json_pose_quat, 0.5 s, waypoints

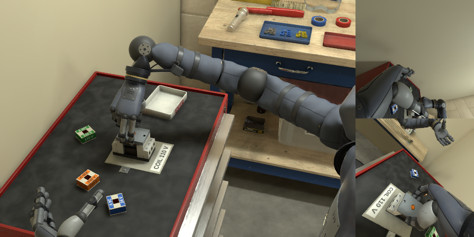R 641 -210 73, 7 0 -100, -1 100 0, 49, tips 15 14 125, 24 78 125, 6 78 125, -9 40 58, -21 40 53. L 592 192 254, 12 -98 16, -97 -8 21, 96, tips 15 12 123, 21 -106 124, 4 -106 125, -13 -107 122, -28 -104 102. Camera 217 728 918, 24 -75 -61, -95 -30 0
{"right": {"position": [0.641, -0.210, 0.073], "rotation": [0.036, -0.007, 0.999, 0.000], "gripper": 0.049, "thumb": [0.015, 0.014, 0.125], "index": [0.024, 0.078, 0.125], "middle": [0.006, 0.078, 0.125], "ring": [-0.009, 0.040, 0.058], "little": [-0.021, 0.040, 0.053]}, "left": {"position": [0.592, 0.192, 0.254], "rotation": [0.564, 0.529, -0.374, 0.511], "gripper": 0.096, "thumb": [0.015, 0.012, 0.123], "index": [0.021, -0.106, 0.124], "middle": [0.004, -0.106, 0.125], "ring": [-0.013, -0.107, 0.122], "little": [-0.028, -0.104, 0.102]}}

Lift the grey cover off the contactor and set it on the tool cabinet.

{"right": {"position": [0.641, -0.209, 0.093], "gripper": 0.034, "thumb": [0.020, 0.063, 0.106], "index": [0.022, 0.052, 0.119], "middle": [0.005, 0.053, 0.116], "ring": [-0.010, 0.041, 0.057], "little": [-0.021, 0.042, 0.051]}}
